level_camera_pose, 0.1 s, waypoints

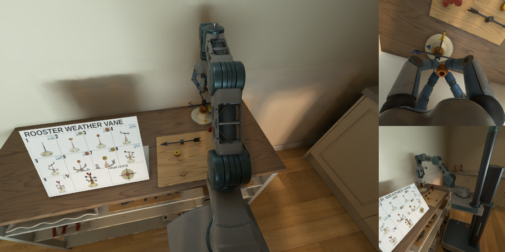R 75 497 711, 0 100 2, -96 -1 28, 25, tips 0 -22 157, 23 0 157, 0 22 157, -22 0 157. Base. Head -13 48. Camera 723, 0 75 67, 100 0 0
R519624428500600502404499528025t500500500i500500500m500500500r500500500 B500500500 E500500

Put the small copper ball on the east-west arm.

R520625430500600501404500527010t500508497i488500495m500486494r512500495 E499500
